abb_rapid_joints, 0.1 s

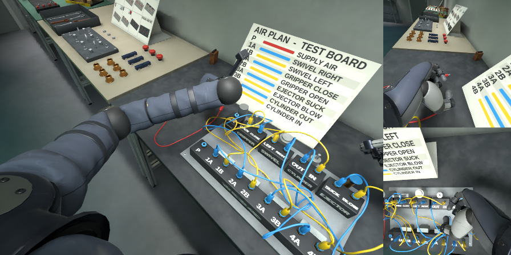R joints 73 60 -58 109 93 -88 106, 494 -196 184, -19 76 -63, 53 -46 -71, 7, tips 17 32 107, 18 63 107, 7 44 74, -10 40 66, -22 39 60. L joints 57 28 -61 95 4 -99 138, 678 193 105, 70 -14 -70, -21 -98 -2, 13, tips 17 -27 106, 17 -67 108, 7 -44 74, -10 -40 66, -21 -39 59. Torso joints 682. Base. Head 26 49. Camera 121 34 529, 59 29 -75, 44 -90 0
T_ROB_R: MoveAbsJ [72.8,59.7,-58.0,109.1,93.1,-88.1,106.4], vmax, fine, tool0;
T_ROB_R: g_MoveTo 6.7;
T_ROB_R: Set_thumb [17.3,31.7,106.5];
T_ROB_R: Set_index [17.8,62.9,107.4];
T_ROB_R: Set_middle [6.5,43.9,74.4];
T_ROB_R: Set_ring [-9.5,39.9,65.6];
T_ROB_R: Set_little [-21.6,39.5,59.6];
T_ROB_L: MoveAbsJ [57.3,27.7,-60.7,95.2,4.2,-98.7,137.7], vmax, fine, tool0;
T_ROB_L: g_MoveTo 12.9;
T_ROB_L: Set_thumb [17.5,-27.2,106.4];
T_ROB_L: Set_index [17.4,-66.6,107.6];
T_ROB_L: Set_middle [6.6,-43.6,74.1];
T_ROB_L: Set_ring [-9.9,-40.0,65.8];
T_ROB_L: Set_little [-21.2,-38.9,59.4];
Set_torso [682.3];
Set_base [0.0,0.0,0.0];
Set_head [25.9,48.8];

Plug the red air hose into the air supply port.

T_ROB_R: MoveAbsJ [72.8,59.7,-57.9,109.1,93.1,-88.2,106.5], vmax, fine, tool0;
T_ROB_R: Set_thumb [17.3,31.5,107.0];
T_ROB_R: Set_index [17.3,62.6,107.3];
T_ROB_R: Set_middle [6.5,44.0,74.6];
T_ROB_R: Set_ring [-9.5,39.8,65.6];
T_ROB_R: Set_little [-21.5,39.5,59.7];
T_ROB_L: MoveAbsJ [58.6,20.0,-60.1,86.8,7.2,-109.9,138.1], vmax, fine, tool0;
T_ROB_L: g_MoveTo 13.1;
T_ROB_L: Set_thumb [17.4,-27.2,106.3];
T_ROB_L: Set_index [17.1,-66.9,107.6];
T_ROB_L: Set_middle [6.6,-43.6,74.2];
T_ROB_L: Set_ring [-9.9,-40.0,65.9];
T_ROB_L: Set_little [-20.5,-38.9,58.7];
Set_torso [681.3];
